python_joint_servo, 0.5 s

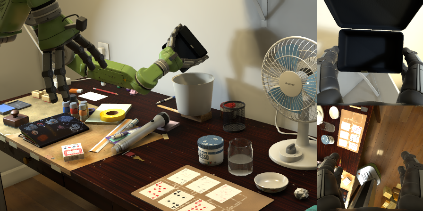R joints 52 1 97 27 87 -157 144, 428 -519 417, 29 9 -95, -43 -87 -22, 126, tips 18 -74 147, 18 74 147, -18 74 147, -18 -74 147. L joints -12 26 -7 56 -100 -76 -4, 695 263 304, 68 64 35, -61 24 76, 126, tips 19 74 146, 18 -72 147, -18 -75 144, -18 75 144. Torso joints 790. Camera 657 -1583 731, -5 94 -34, 100 3 -6
right.servo_j([0.901, 0.009, 1.688, 0.475, 1.515, -2.746, 2.511])
right.gripper.move(0.126)
right.move_thumb(0.018, -0.074, 0.147)
right.move_index(0.018, 0.074, 0.147)
right.move_middle(-0.018, 0.074, 0.147)
right.move_ring(-0.018, -0.074, 0.147)
left.servo_j([-0.210, 0.459, -0.118, 0.979, -1.745, -1.327, -0.076])
left.gripper.move(0.126)
left.move_thumb(0.019, 0.074, 0.146)
left.move_index(0.018, -0.072, 0.147)
left.move_middle(-0.018, -0.075, 0.144)
left.move_ring(-0.018, 0.075, 0.144)
torso.move(0.790)

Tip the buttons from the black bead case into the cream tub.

right.servo_j([0.902, 0.007, 1.691, 0.475, 1.517, -2.747, 2.511])
left.servo_j([-0.179, 0.307, -0.047, 1.191, -1.759, -1.080, -0.282])
left.gripper.move(0.115)
left.move_thumb(0.019, 0.058, 0.150)
left.move_index(0.018, -0.041, 0.153)
left.move_middle(-0.018, -0.056, 0.151)
left.move_ring(-0.018, 0.053, 0.150)
